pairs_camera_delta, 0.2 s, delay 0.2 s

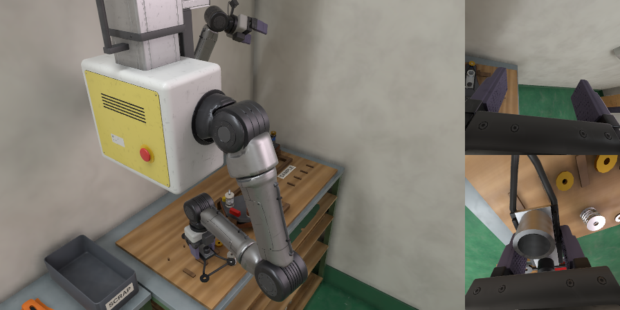R -98 308 1152, 1 86 51, 78 -33 53, 49. L 88 -460 1332, 84 13 53, 54 -8 -84, 94. Base. Camera 972, -1 -86 -51

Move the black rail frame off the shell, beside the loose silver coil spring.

R: position x=-12 y=+69 z=+12 rotation rx=-0.4 ry=-12.2 rz=-7.2 grip=-12 | L: position x=+0 y=+0 z=+0
